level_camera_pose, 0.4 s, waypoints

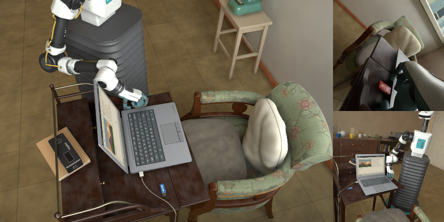R -152 1090 905, 9 98 -20, 99 -7 12, 30, tips 15 15 109, 16 77 110, 6 43 73, -10 41 64, -22 39 57. Camera 1847, -1 78 63, 100 1 0
R462773476509598480599493512030t500500500i500500500m500500500r500500500l500500500

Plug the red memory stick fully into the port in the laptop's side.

R462760476509598480599493512034t499498501i499504500r500499502l501500503
